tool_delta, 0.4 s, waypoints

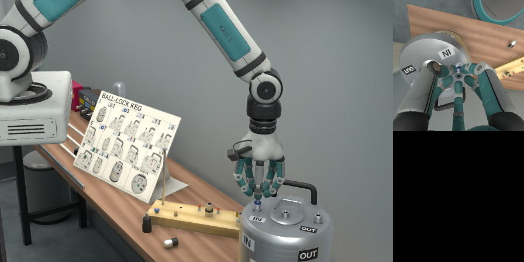R 155 572 1103, 0 100 0, 16 0 99, 24, tips 0 -20 146, 19 -6 146, 12 16 147, -12 16 146, -19 -6 146. Base. Camera 859, 1 36 93, 100 -2 0

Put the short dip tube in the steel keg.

R500519480500500500501t500500499i500500500m500501500r500500500l500500500
